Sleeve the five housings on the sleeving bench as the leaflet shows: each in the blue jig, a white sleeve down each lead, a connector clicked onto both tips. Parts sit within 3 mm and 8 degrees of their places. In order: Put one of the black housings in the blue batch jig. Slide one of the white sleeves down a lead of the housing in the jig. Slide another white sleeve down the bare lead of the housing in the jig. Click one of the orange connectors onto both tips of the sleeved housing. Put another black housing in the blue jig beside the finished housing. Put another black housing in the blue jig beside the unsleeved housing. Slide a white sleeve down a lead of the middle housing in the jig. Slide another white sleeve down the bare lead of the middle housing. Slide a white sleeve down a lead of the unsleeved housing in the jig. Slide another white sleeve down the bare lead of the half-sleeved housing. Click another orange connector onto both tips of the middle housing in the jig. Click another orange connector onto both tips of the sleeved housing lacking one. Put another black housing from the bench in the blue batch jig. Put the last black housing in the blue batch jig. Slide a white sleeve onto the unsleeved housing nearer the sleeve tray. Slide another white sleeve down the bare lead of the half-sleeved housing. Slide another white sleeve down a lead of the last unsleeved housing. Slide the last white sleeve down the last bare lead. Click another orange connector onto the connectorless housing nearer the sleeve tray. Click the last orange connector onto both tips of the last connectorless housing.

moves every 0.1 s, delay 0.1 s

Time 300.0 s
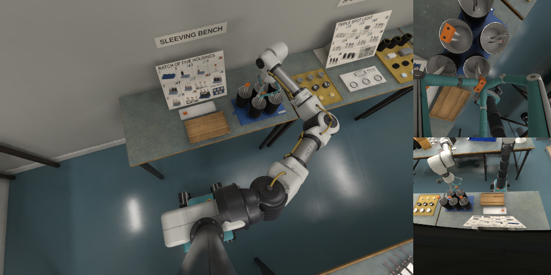C569 R577732399505599485530485406007t500486665i504507665m495506664e607668323

hold
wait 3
R499499499
R499501499t500517491i491483488m507485490
R499503499
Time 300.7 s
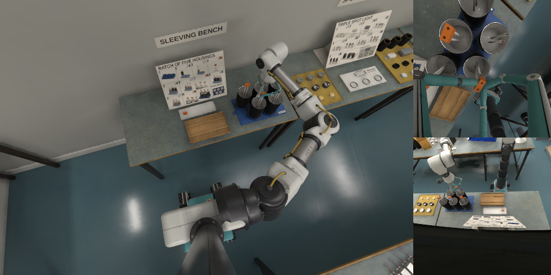C569 R577732399505599485530485406007t500486665i504506665m495506664e607668323

R499506498
R499506498501500501500
R499506498503500501500
R499504498505500502500
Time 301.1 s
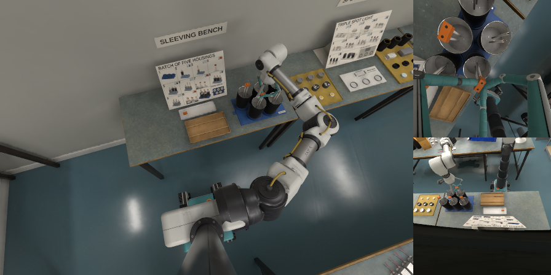C569 R577734399505599486530485406007t500485665i504506665m495506664e607669323

R499503498506500502500i492483489m507484491
hold
hold
R499501499501500500500
